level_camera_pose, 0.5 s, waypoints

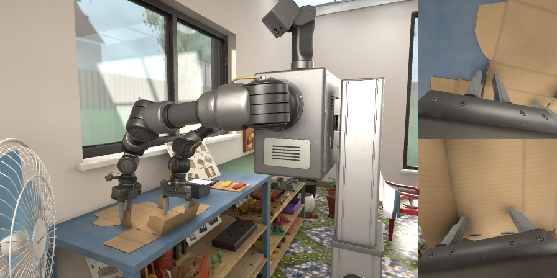R -147 430 1145, -8 98 -18, -91 0 40, 90. L -333 395 1057, -14 99 8, 52 0 85, 25. Base. Camera 447, 0 10 100, 100 1 0
R463608536492598482409500540090 L417599514486599508552500585025 B500500500

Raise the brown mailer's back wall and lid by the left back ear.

R463610536492598481408500540090 L416599514486599508552500585021
